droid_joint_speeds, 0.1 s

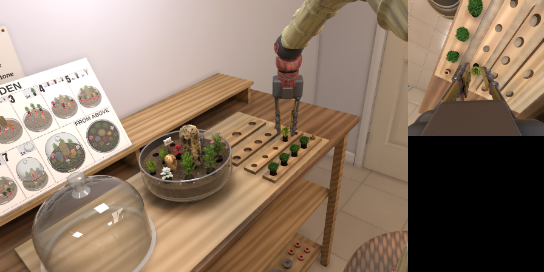R joints 57 30 27 71 1 51 -159, 397 -568 71, 0 1 -100, 98 20 0, 30. Torso joints 247. Camera 223 422 644, 38 -77 -51, -92 -39 -9

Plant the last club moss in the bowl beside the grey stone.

[0.00, 0.01, 0.00, -0.01, 0.00, 0.00, 0.00, 0.86, 0.000]
